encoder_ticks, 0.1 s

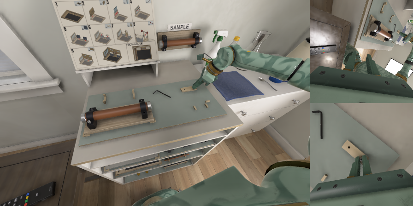R joints 87 73 -85 93 -102 71 -49, 542 -402 34, 28 29 -91, 71 -71 -1, 9. L joints 61 80 -35 109 -92 108 -4, 418 326 184, 0 -62 -79, 0 -79 62, 30. Torso joints 263. Base. Head -20 49. Camera 170 -27 444, 61 -22 -76, -34 -94 0
3042,2878,1079,3101,884,2861,1493,9,2748,2960,1646,3286,1007,3275,2000,30,263,0,0,2048,1819,2610

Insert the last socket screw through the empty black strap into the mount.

3043,2880,1079,3102,884,2864,1491,0,2748,2959,1647,3286,1007,3275,2000,30,263,0,0,2048,1819,2610
